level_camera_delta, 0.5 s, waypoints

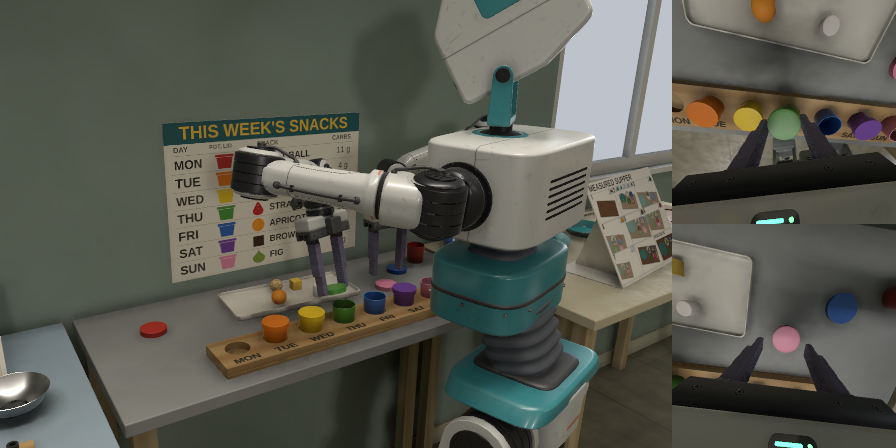R 146 575 1465, 0 100 -1, 84 1 54, 75. L 4 533 1238, 18 97 -17, 66 1 75, 58. Base. Camera 633, 1 30 95, 100 -2 0

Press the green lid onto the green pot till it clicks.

R502504504500500500500 L510502504501500500490 B499500500
